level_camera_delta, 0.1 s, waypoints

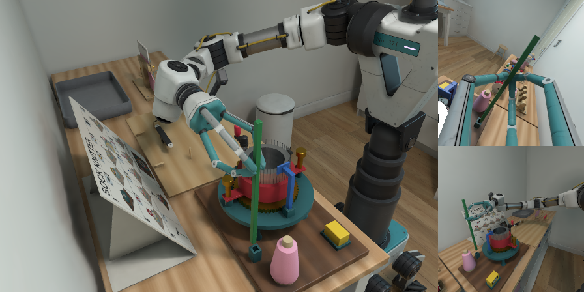R 42 373 450, 54 21 -81, -83 1 -55, 4, tips 0 -12 199, 4 5 197, -4 5 197. Base. Camera 648, -3 58 81, 100 5 0

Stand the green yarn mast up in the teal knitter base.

R501512498498493499520t500525490i479482487m522483487 B500499500
